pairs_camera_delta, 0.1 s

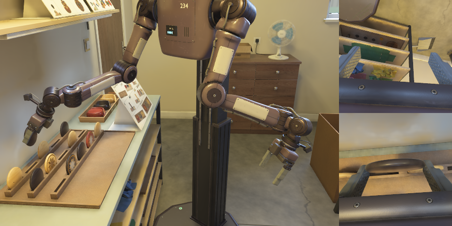R -578 93 1232, -55 75 36, 10 -37 92, 86. L 379 226 1111, -44 85 29, 11 37 -92, 110. Base. Camera 696, -2 -93 -37

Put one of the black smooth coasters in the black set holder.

R: position x=+0 y=-4 z=+7 rotation rx=-0.4 ry=+0.0 rz=+0.0 grip=-10 | L: position x=+0 y=-5 z=+5 rotation rx=-0.4 ry=-0.1 rz=+0.0 | base forward=-39 left=-31 turn_left=+0.1
